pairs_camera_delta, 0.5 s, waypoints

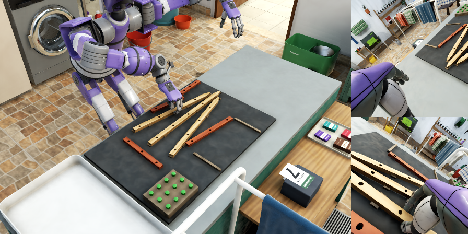R -4 -35 1536, 1 77 64, 63 49 -60, 18, tips 15 27 125, 24 61 126, 6 60 126, -10 43 56. L 262 -425 1683, 0 76 65, -54 -55 64, 96, tips 15 12 123, 21 -106 124, 4 -106 125, -13 -107 122. Base. Camera 1007, 0 -76 -65

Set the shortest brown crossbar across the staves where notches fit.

R: position x=+0 y=-20 z=-16 rotation rx=+0.0 ry=-0.2 rz=-0.2 grip=+16 thumb thumb_x=+0 thumb_y=-5 thumb_z=+0 index index_x=+0 index_y=+10 index_z=+0 middle middle_x=+0 middle_y=+11 middle_z=+0 ring ring_x=+0 ring_y=-1 ring_z=+5 | L: position x=+0 y=+0 z=+0 | base forward=+0 left=+0 turn_left=+0.0
